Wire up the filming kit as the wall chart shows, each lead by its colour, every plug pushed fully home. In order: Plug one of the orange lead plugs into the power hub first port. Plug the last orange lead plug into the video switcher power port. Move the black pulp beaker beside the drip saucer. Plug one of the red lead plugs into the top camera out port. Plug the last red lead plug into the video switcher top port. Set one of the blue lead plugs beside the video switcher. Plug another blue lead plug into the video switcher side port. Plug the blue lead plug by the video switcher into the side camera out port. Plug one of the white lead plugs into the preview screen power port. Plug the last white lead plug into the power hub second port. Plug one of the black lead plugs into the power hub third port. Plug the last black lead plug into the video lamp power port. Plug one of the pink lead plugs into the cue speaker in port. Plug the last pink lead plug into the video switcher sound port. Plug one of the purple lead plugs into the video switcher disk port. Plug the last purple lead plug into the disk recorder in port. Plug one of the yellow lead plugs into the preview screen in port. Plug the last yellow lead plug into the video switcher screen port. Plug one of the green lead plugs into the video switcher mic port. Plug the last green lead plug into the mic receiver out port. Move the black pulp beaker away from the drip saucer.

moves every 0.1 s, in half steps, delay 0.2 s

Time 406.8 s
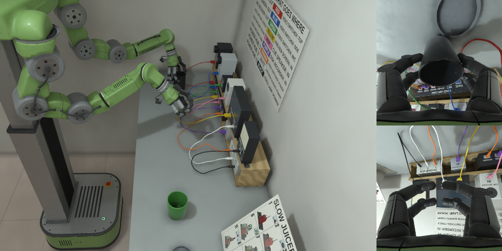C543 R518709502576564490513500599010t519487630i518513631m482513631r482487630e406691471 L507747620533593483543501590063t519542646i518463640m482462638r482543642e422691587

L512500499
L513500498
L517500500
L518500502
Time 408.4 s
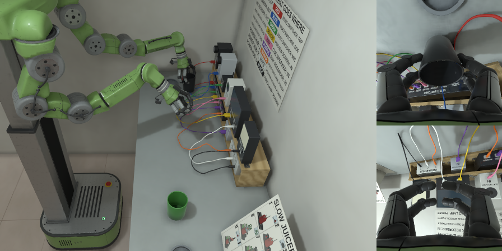C543 R518709502576564490513500599010t519487630i518513631m482513631r482487630e406691471 L521750621534593484543500590063t519542646i518463640m482462638r482543642e434685591

L494502499
L489502498
L479500495500500500500
L471500493502500503500
L466500492505500507500
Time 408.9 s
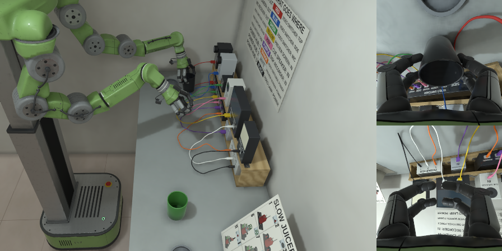C543 R518709502576564490513500599010t519487630i518513631m482513631r482487630e406691471 L520750621534593484543500590063t519542646i518463640m482462638r482543642e433685591

L466500492506500508500
L470500491506500508500
L477500491504500509500i501521494m501521495r501474495
L485500493504500509500
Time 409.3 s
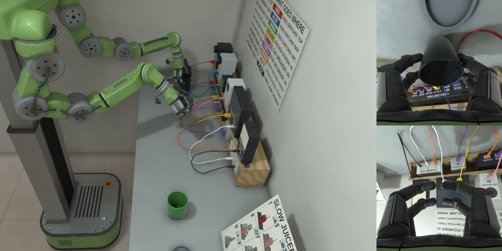C543 R518709502576564490513500599010t519487630i518513631m482513631r482487630e406691471 L513750620530595487543498590063t519542646i518463640m482462638r482543642e429688588

L492500496
L495500496i501521494m501521495r501473495
Li501521494m501521495r501473495
Li501521494m501521495r501473495
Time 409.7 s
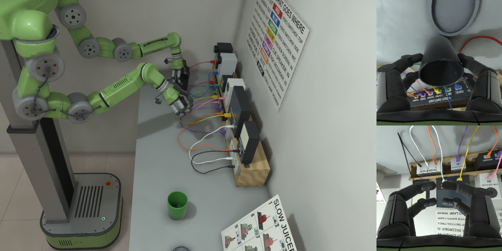C543 R518709502576564490513500599010t519487630i518513631m482513631r482487630e406691471 L511750619525596490543498590063t519542646i518463640m482462638r482543642e428689587

Li501521494m501521495r501473495
Li501521494m501521495r501473495
L498502497i501521494m501521495r501473495
L496504498i501521494m501521495r501473495
L496506498i501521494m501521495r501473495
L497510499i501521494m501521495r501473495
L499498498500500500500i501521494m501521495r501474495
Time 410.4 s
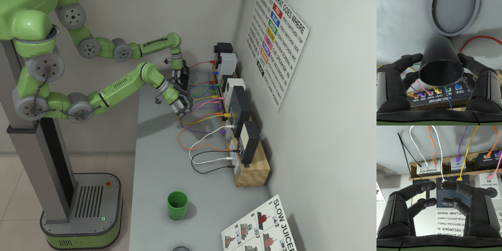C543 R518709502576564490513500599010t519487630i518513631m482513631r482487630e406691471 L511750619526596490543498590063t519542646i518463640m482462638r482543642e428689587

Li501521494m501521495r501474495
Li501521494m501521495r501473495
L497498499i501521494m501521495r501473494
Li501521494m501521495r501473495
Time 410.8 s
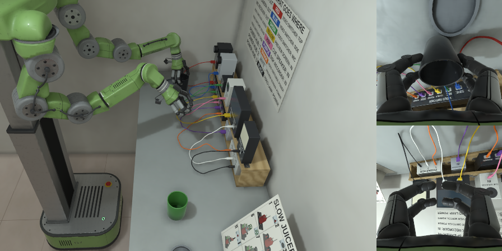C543 R518709502576564490513500599010t519487630i518513631m482513631r482487630e406691471 L511750619526596490543498590063t519542646i518463640m482462638r482543642e428689587

Li501521494m501521495r502473495
Li501521494m501521495r502473495
L501498497i501521494m501521495r502473494
L504498499i502521494m501521495r502473494
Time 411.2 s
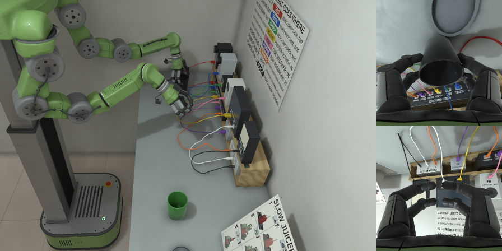C543 R518709502576564490513500599010t519487630i518513631m482513631r482487630e406691471 L511750619526596490543498590063t519542646i518463640m482462638r482543642e427689587

L512498499i502521494m501521495r502473494
L516498499i502521494m502521495r502473494
L521498498i502521494m502521495r502473495
L522498500i502521494m502521495r502473495
